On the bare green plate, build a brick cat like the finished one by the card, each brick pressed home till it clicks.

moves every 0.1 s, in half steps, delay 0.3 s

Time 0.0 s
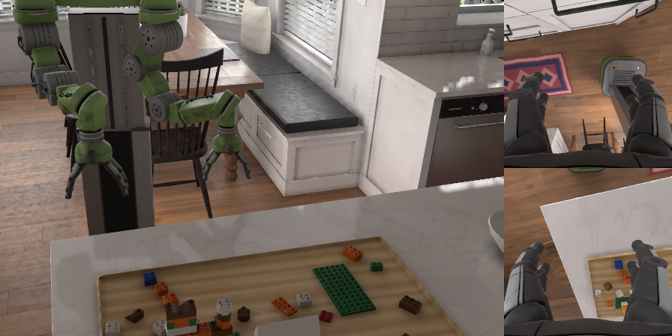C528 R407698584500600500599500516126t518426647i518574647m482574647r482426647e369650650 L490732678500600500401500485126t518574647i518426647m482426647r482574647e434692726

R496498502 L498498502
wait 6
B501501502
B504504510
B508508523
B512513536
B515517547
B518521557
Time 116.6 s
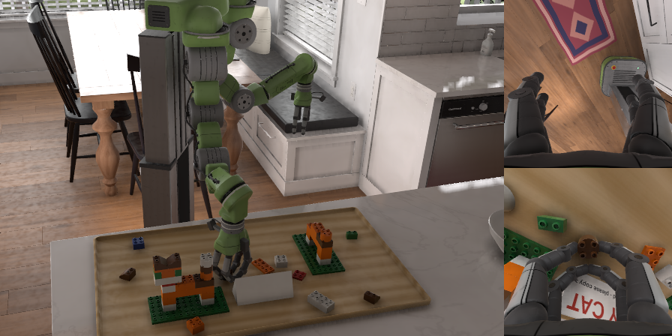C528 R499744555500600500568500574024t518481645i518521646m482505639r482495639e482698628 L562732791500600500480500402126t518574647i518426647m482426647r482574647e498693756

R522460509500490500500
R545454517500482500500
R567450524500472500500
R587448531500464500500
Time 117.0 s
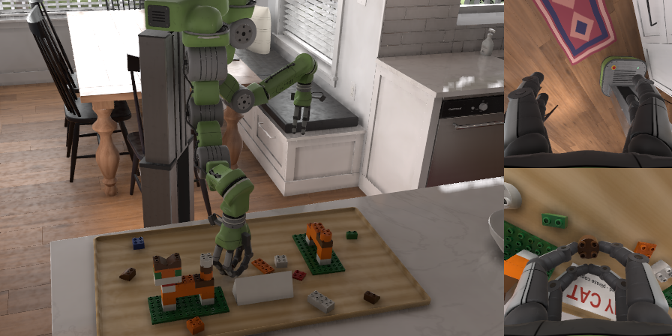C528 R500738555500600500566501575024t518481645i518521646m482505640r482495640e482696628 L562732791500600500480500402126t518574647i518426647m482426647r482574647e498693756

R601446537502458500500
R611444539502454498500
R613446540500454498500
R611452540500454500500
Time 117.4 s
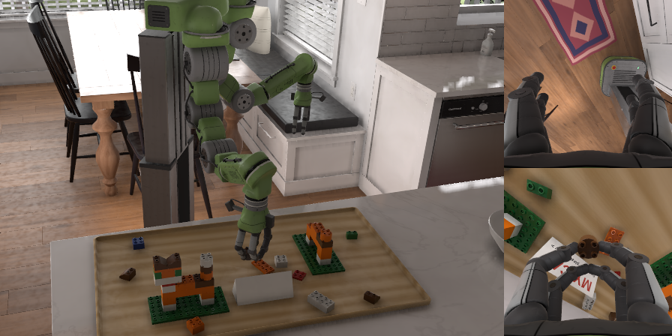C528 R516728561499600499548501588024t518481645i518521646m482505640r482495640e486691628 L562732791500600500480500402126t518574647i518426647m482426647r482574647e498693756

R611456539500454500500
R609462539500454498500
R603472537502456498500
R591484533502462498500
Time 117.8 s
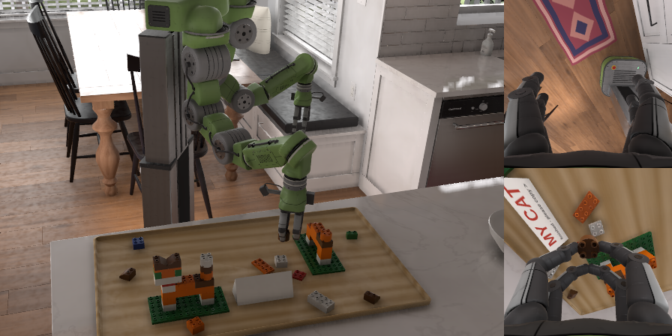C528 R541717569499600499515501599024t518481645i518521646m482505640r482495640e496682627 L562732791500600500480500402126t518574647i518426647m482426647r482574647e498693756

R573494526500470498500
R547504519500480498500
R524510509500488498500
R508510504
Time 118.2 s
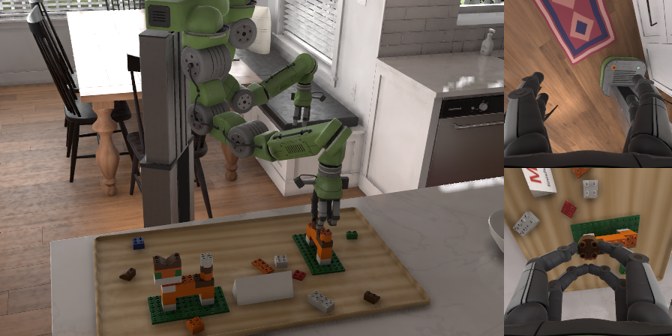C528 R562713576499600500485500599024t518481645i518521646m482505640r482495640e508675626 L563732791500600500480500402126t518574647i518426647m482426647r482574647e498693756

R500506502
R498504502
hold
hold
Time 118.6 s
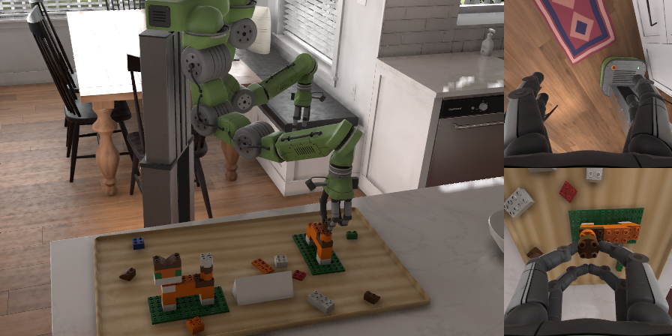C528 R568714578500600500477500597024t518481645i518521646m482505640r482495640e512676626 L562732791500600500480500402126t518574647i518426647m482426647r482574647e498693756

hold
hold
R496498500
hold
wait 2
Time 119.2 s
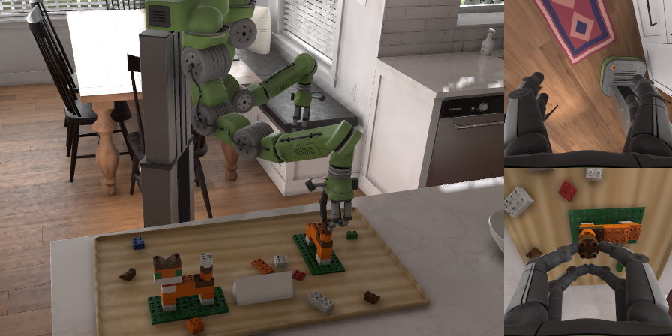C528 R568715578500600500477500597024t518481645i518521646m482505640r482495640e512677626 L562732791500600500480500402126t518574647i518426647m482426647r482574647e498693756

R498502500502498500500
R496506498
R496508498502500502500
R498506500e502494500
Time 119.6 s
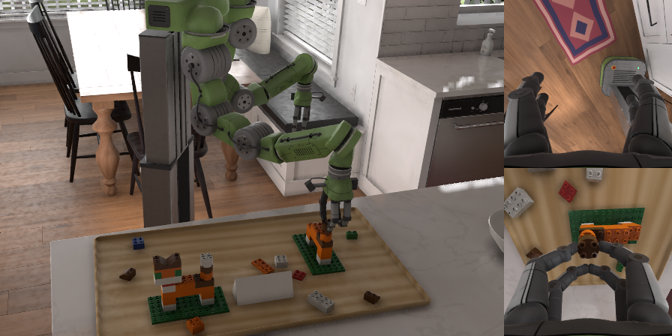C528 R568715578500600500477500597024t518481645i518521646m482505640r482495640e512677626 L562732791500600500480500402126t518574647i518426647m482426647r482574647e498693756

R498506500500500500500e500496502
R498506502e500504502
R496512502e500510502
R498518502e498510502
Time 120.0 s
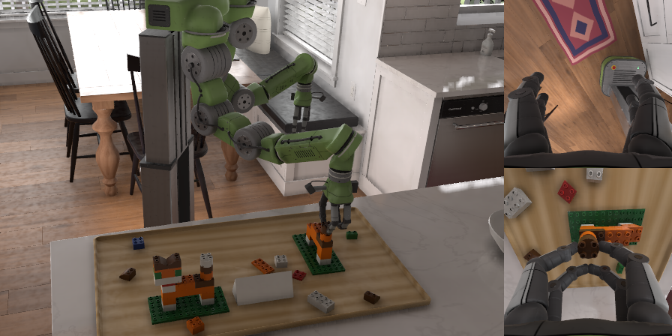C528 R567717578499600501477498597024t518481645i518521646m482505640r482495640e512676625 L562732791500600500480500402126t518574647i518426647m482426647r482574647e498692756

R498522502t501534482i499451468
R498524502
R496518502
R496512500
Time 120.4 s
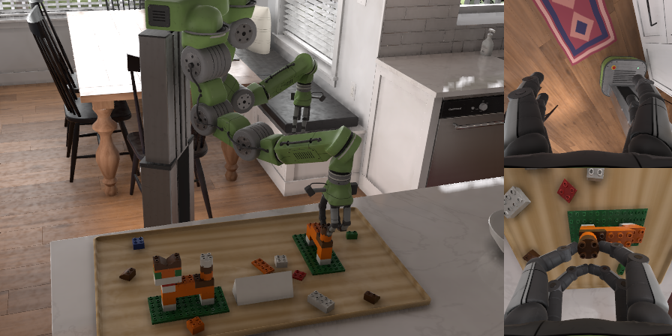C528 R567719578499600501477499597024t518481645i518521646m482505640r482495640e512677625 L562732791500600500480500402126t518574647i518426647m482426647r482574647e498693756

R496508500t500535481i500452470
R496504500
R496502500
hold
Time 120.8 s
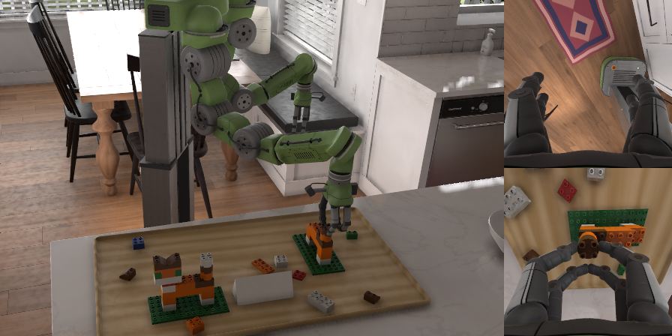C528 R567719578499600500477499597024t519481645i518521646m482505640r482495640e512677625 L562732791500600500480500402126t518574647i518426647m482426647r482574647e498693756

hold
R498500502t500527487i500461479m500477486r500523486
R498498502t500510497i500485495m500491496r500509496
Rt500499500i500500501m500500501r500500501
R498498500t500499500i500501500m500501500r500499500
R498496500t500499499i500501499m500501499r500499499
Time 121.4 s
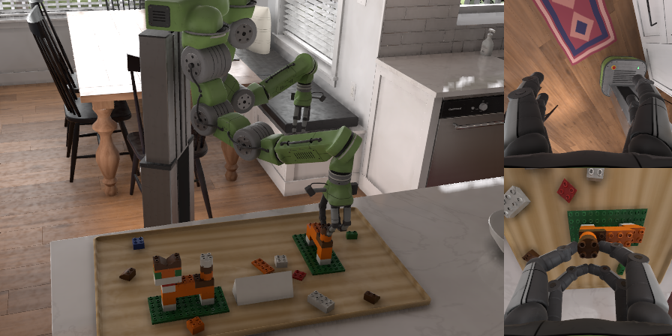C528 R567718578499600501477499597025t519480645i518521646m482505640r482495640e512677625 L562732791500600500480500402126t518574647i518426647m482426647r482574647e498693756

R498492500t500499500i500501500m500501499r500499499
R496478500t500495500i500505500m500508501r500492501
R494462500t500493501i500506500m500515504r500485504
R482458499i500504500m500516505r500484505
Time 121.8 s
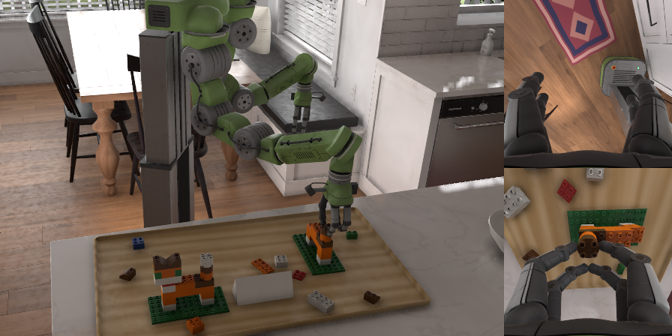C528 R567718578499600501477499597030t519478646i518524646m482507641r482493641e512677625 L562732791500600500480500402126t518574647i518426647m482426647r482574647e498693756

R466464493500502500500t500498501i500501500m500513504r500487504
R444470486500504500500t500501500i500499500r500492502
R423474480500504500500t500501500m500504501
R403482475500504500500
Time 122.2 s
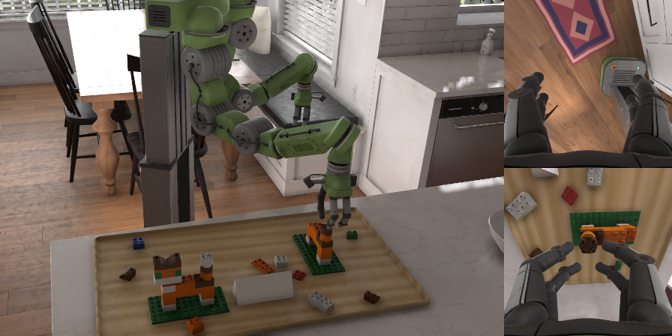C528 R565711577499600501477499597042t519471646i518529646m482521645r482479645e511673625 L562732791500600500480500402126t518574647i518426647m482426647r482574647e498692756

R393486471500506500500m500502500
R389490469500506502500r500499500
R389496469500506502500m500501500
R389502469500506502500
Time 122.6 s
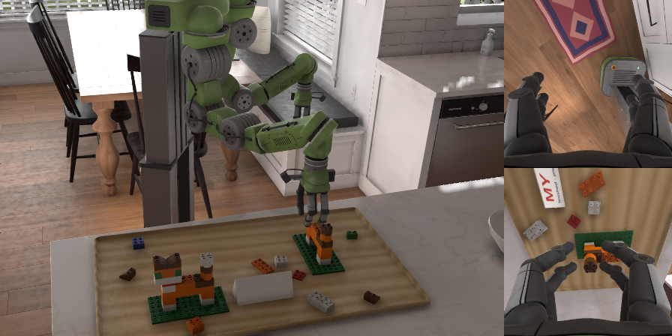C528 R548706572500600501480499598040t519472646i518528646m482527646r482473646e502670627 L562732791500600500480500402126t518574647i518426647m482426647r482574647e498692756

R389506469500506502500
R389512469500506500500
R389516469500506500500e464518499
R389522471500506502500
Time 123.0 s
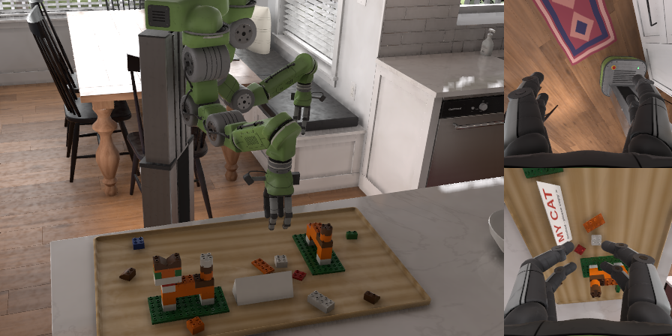C528 R525706566500600501485499599040t519472646i518528646m482528646r482473646e491669629 L562732791500600500480500402126t518574647i518426647m482426647r482574647e498693756

R389528471498506502500
R389534469498506502500
R391540471500508502500
R399548473
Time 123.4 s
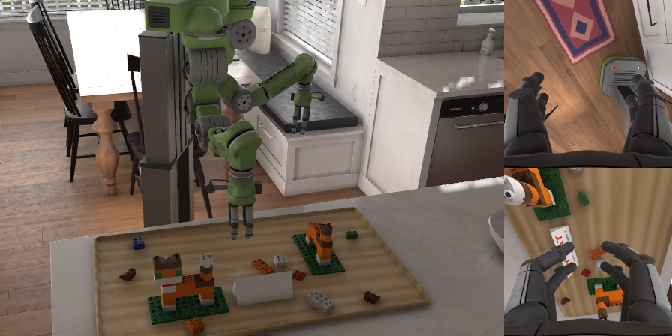C528 R501710559500600501489499599040t519472646i518528646m482528646r482473646e483672629 L562732791500600500480500402126t518574647i518426647m482426647r482574647e498693756

R409556475498506500500
R431562480
R452564488
R476560495498502502500
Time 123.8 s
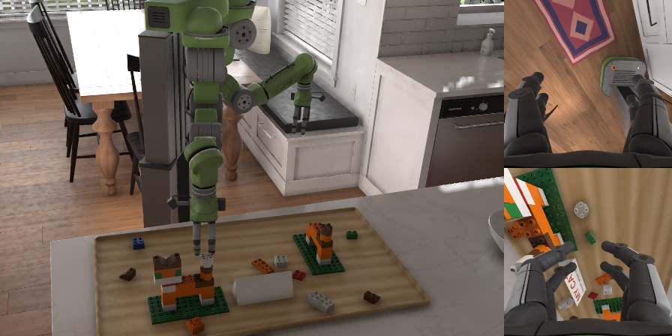C528 R479720553501600501494499600040t519472646i518528646m482528646r482473646e476677626 L562732791500600500480500402126t518574647i518426647m482426647r482574647e498693756

R490550500
R498532502
R500514502
hold
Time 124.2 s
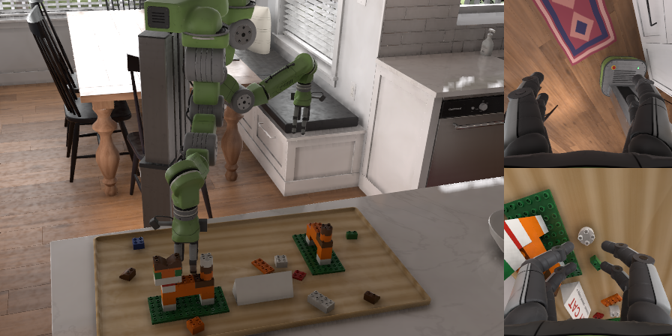C528 R470733550500600500496500600040t519472646i518528646m482528646r482473646e473684625 L562732791500600500480500402126t518574647i518426647m482426647r482574647e498693756

hold
hold
hold
hold
R500500502
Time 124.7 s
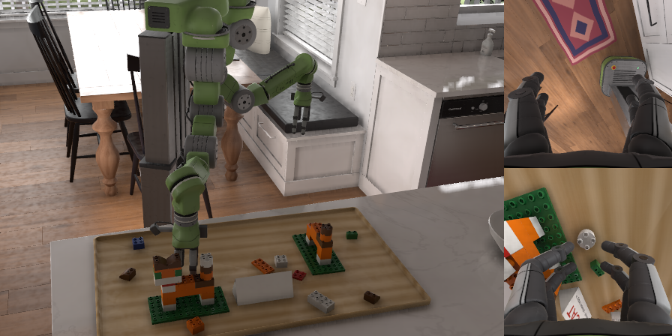C528 R470736550500600500496500600040t519472646i518528646m482528646r482473646e473687626 L562732791500600500480500402126t518574647i518426647m482426647r482574647e498693756

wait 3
R500510502500494500500
R500522500500490500500
R498528500
R498528500
R498522502
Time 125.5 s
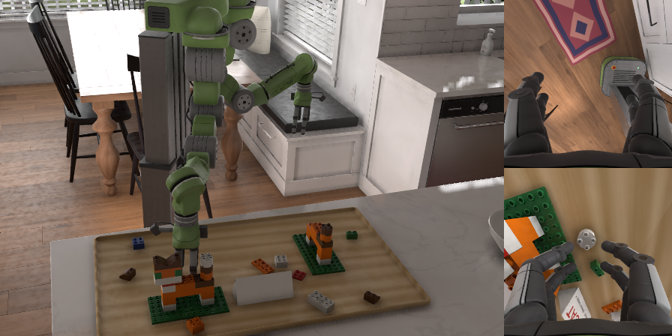C528 R470737550500600500494500600040t519472646i518528646m482528646r482473646e473687626 L562732791500600500480500402126t518574647i518426647m482426647r482574647e498693756

R500512502
hold
hold
hold
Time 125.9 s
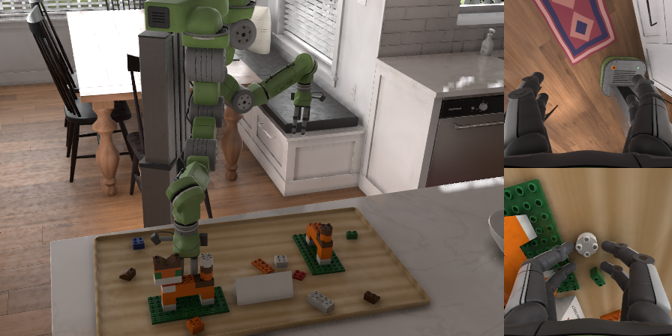C528 R470743550500600500492500600040t519472646i518528646m482528646r482473646e473690626 L562732791500600500480500402126t518574647i518426647m482426647r482574647e498693756

Rt500502500i500497500m500498500r500502500
Rt500508500i500492500m500492500r500508500
Rt500512500i500488500m500488500r500511500
Rt500508500i500492500m500492500r500508500
Rt500509497i500486495m500487496r500513496
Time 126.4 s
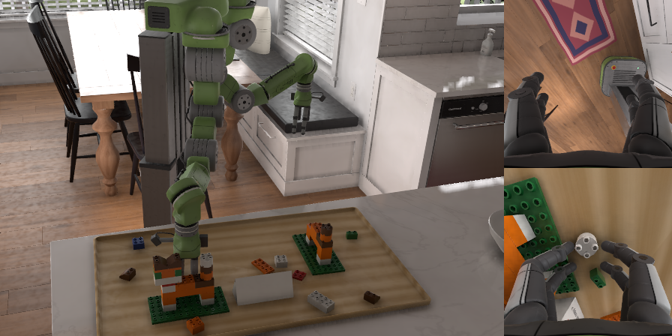C528 R470743550500600500492500600037t519473646i518527646m482527646r482473646e473690626 L562732791500600500480500402126t518574647i518426647m482426647r482574647e498693756

R498500502t500522489i500467483m500472485r500528485
Rt500533480i500453468m500460472r500540472
Rt500534480m500469477r500531477
Rt500536479i500451467m500470479r500530479
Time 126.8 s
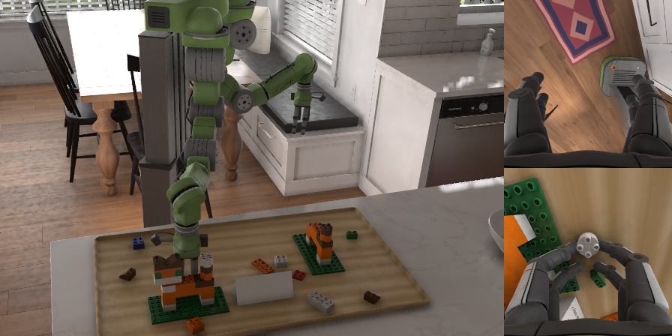C528 R470743550500600500492500600027t519479647i518521647m482513645r482487644e473690626 L562732791500600500480500402126t518574647i518426647m482426647r482574647e498693756

Rt500535480i500451468m500470480r500530480
R500492502
R500474502
R500454502
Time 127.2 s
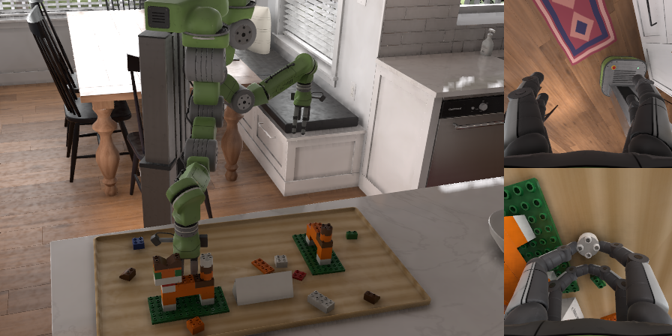C528 R470743550500600500492500600024t519481646i518521646m482505640r482495639e473690626 L562732791500600500480500402126t518574647i518426647m482426647r482574647e498693756

R506436504
R516428505500502500500
R536424511500508500500
R557424516502512500500
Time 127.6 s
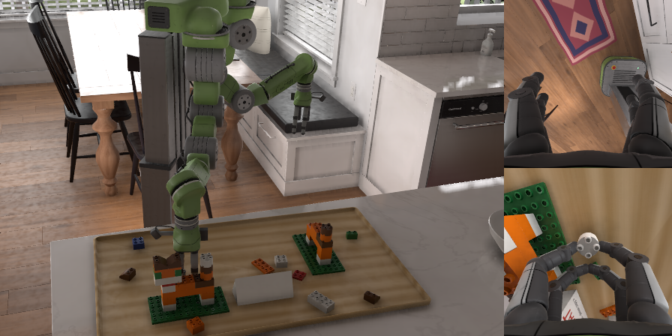C528 R470737550500600500492500600024t519481646i518521646m482505640r482495640e473688626 L562732791500600500480500402126t518574647i518426647m482426647r482574647e498693756

R579432524502514500500
R597442527502518500500
R607452529500520498500
R609460529500520498500
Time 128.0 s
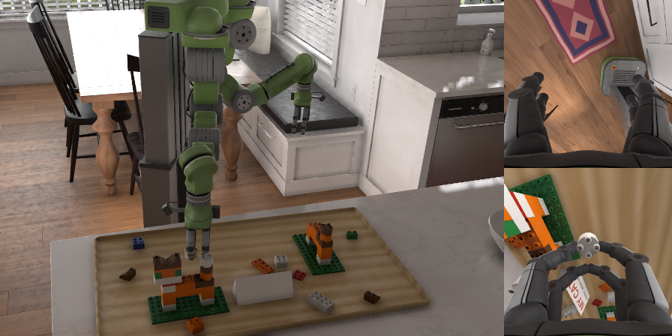C528 R480721552500600499498501600024t519481646i518521646m482505640r482495640e476681626 L562732791500600500480500402126t518574647i518426647m482426647r482574647e498693756

R609466531502522498500
R609472529502522500500
R609480529500520500500
R609486529500520498500
